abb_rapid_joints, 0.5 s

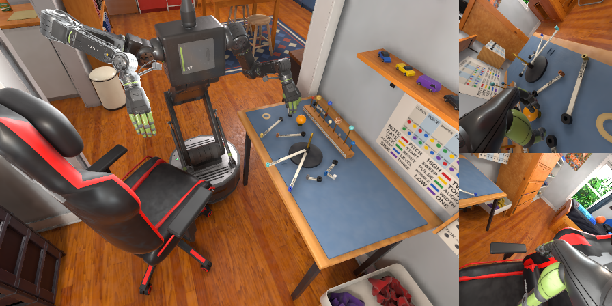R joints -1 120 8 136 83 -50 61, 379 -290 989, 0 0 -100, 100 0 0, 96, tips 15 -12 123, 21 106 124, 4 106 125, -13 107 122, -28 104 102. L joints -24 26 38 136 41 -82 -17, 304 415 786, 5 19 -98, -99 13 -3, 38, tips 15 -20 124, 23 -73 125, 6 -73 125, -10 -40 66, -21 -39 60. Torso joints 338. Base. Camera 1154 -287 1604, -62 26 -74, 39 92 -1
T_ROB_R: MoveAbsJ [-0.5,120.3,8.4,136.2,83.5,-50.3,61.1], vmax, fine, tool0;
T_ROB_R: g_MoveTo 96.0;
T_ROB_R: Set_thumb [14.9,-12.1,123.1];
T_ROB_R: Set_index [21.1,105.7,124.2];
T_ROB_R: Set_middle [3.9,106.3,125.3];
T_ROB_R: Set_ring [-12.5,106.7,121.6];
T_ROB_R: Set_little [-28.1,104.4,102.2];
T_ROB_L: MoveAbsJ [-24.2,25.8,38.4,135.6,41.2,-82.4,-16.6], vmax, fine, tool0;
T_ROB_L: g_MoveTo 37.8;
T_ROB_L: Set_thumb [14.6,-20.4,124.4];
T_ROB_L: Set_index [23.5,-73.1,125.1];
T_ROB_L: Set_middle [6.1,-73.3,125.3];
T_ROB_L: Set_ring [-9.7,-40.2,66.2];
T_ROB_L: Set_little [-21.4,-38.9,59.8];
Set_torso [338.0];
Set_base [0.0,0.0,0.0];

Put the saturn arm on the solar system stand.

T_ROB_R: Set_thumb [14.9,-12.0,123.1];
T_ROB_L: MoveAbsJ [-21.2,20.4,40.7,136.0,39.6,-88.2,-2.5], vmax, fine, tool0;
T_ROB_L: g_MoveTo 38.3;
T_ROB_L: Set_thumb [14.6,-20.1,124.5];
T_ROB_L: Set_index [23.4,-73.3,125.0];
T_ROB_L: Set_middle [6.1,-73.5,125.4];
T_ROB_L: Set_little [-20.6,-38.9,59.3];
